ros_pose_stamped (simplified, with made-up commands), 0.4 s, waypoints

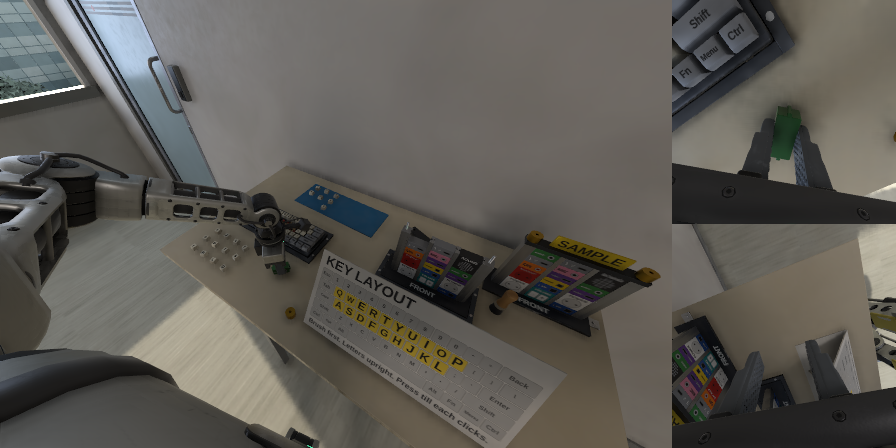R 300 -379 260, 0 0 -100, -94 35 0, 44. L 408 291 25, 0 0 -100, -86 -50 0, 21. Base. Head 19 45. Camera 117 27 555, 67 23 -71, 33 -94 0
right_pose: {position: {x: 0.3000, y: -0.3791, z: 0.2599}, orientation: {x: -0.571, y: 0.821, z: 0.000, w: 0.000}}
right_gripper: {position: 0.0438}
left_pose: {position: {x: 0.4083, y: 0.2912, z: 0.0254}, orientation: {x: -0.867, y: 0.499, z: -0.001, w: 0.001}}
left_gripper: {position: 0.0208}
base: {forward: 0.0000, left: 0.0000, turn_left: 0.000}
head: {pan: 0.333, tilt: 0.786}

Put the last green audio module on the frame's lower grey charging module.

right_pose: {position: {x: 0.2999, y: -0.3791, z: 0.2600}, orientation: {x: -0.571, y: 0.821, z: 0.000, w: 0.000}}
left_pose: {position: {x: 0.4089, y: 0.2893, z: 0.1039}, orientation: {x: -0.842, y: 0.540, z: -0.001, w: 0.000}}
left_gripper: {position: 0.0000}
base: {forward: 0.0002, left: -0.0001, turn_left: 0.000}
